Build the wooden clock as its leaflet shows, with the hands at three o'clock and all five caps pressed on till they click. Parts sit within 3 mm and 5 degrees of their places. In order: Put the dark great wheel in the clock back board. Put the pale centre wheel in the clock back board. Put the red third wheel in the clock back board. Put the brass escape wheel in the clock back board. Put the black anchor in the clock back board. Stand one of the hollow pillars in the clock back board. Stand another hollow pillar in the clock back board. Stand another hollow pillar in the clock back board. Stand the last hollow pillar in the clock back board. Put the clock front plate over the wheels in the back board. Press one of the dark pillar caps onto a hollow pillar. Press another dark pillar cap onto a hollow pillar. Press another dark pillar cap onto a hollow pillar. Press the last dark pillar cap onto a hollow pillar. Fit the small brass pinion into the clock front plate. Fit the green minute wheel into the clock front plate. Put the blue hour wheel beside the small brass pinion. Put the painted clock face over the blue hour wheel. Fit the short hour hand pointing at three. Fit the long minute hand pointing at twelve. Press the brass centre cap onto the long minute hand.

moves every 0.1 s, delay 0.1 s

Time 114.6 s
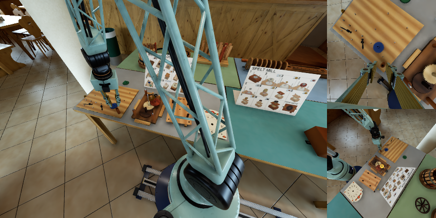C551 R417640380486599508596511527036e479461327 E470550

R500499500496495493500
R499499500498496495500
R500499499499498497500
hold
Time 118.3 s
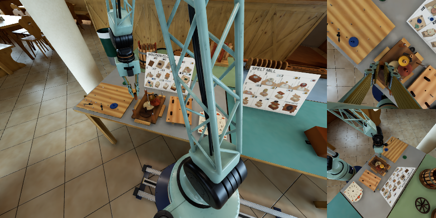C551 R455630396498600499593502536018e500456332 E470550

R550493522
R550495522
R550498522
R548500521
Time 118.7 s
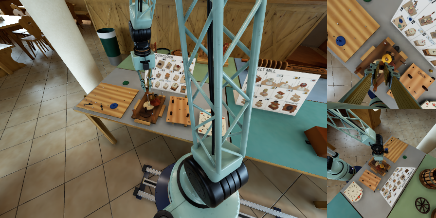C551 R476626406498600499593502536018e511454335 E470550

R544502520
R536504517
R529507513
R520507509
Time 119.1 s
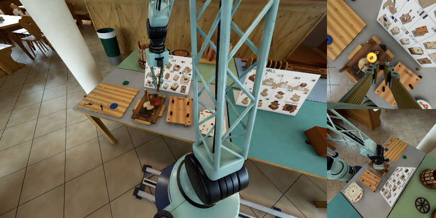C551 R494627413498600499593502535018e519455339 E470550

R512506506
R505504503
hold
hold
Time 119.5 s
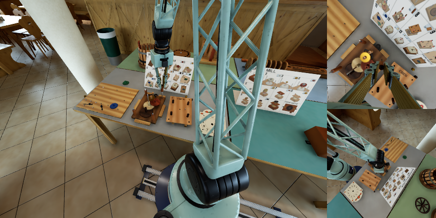C551 R500629416500600500594500535018e521456342 E470550

hold
R500503500
R500506500
R500507501
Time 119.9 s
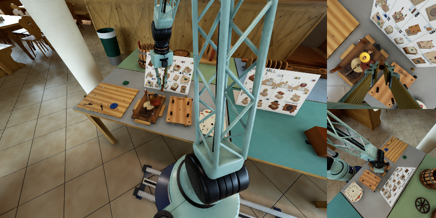C551 R500629416500600500593500536018e521456342 E470550

R500506500
R500506500
R500507500
R500511500
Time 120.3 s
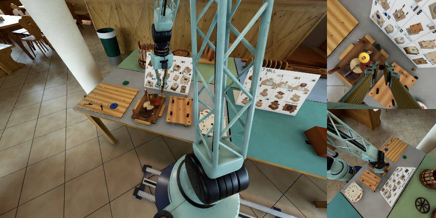C551 R500632416500600500593500535018e520457344 E470550

R500516500
R500520500
R500522500
R500523500
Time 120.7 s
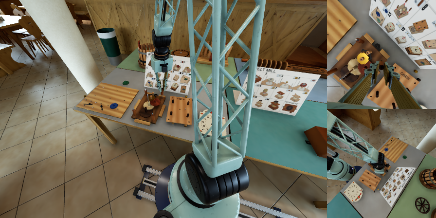C551 R500638416500600500593500535018e519460348 E470550

R500522500
R500518500
R500514500
R500509500
